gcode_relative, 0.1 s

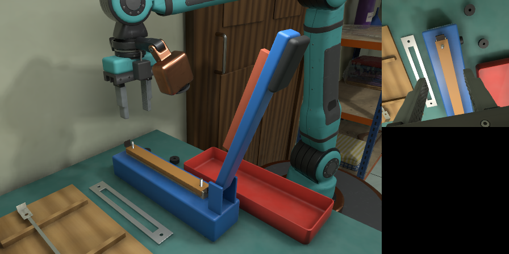R 717 -99 192, 0 0 -100, -99 -16 0, 51. Camera 990 464 442, -54 -72 -43, -80 61 0

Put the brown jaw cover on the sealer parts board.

G91 G1 X-2.1 Y11.9 Z-10.8 A0.0 B0.0 C0.0 S49.7
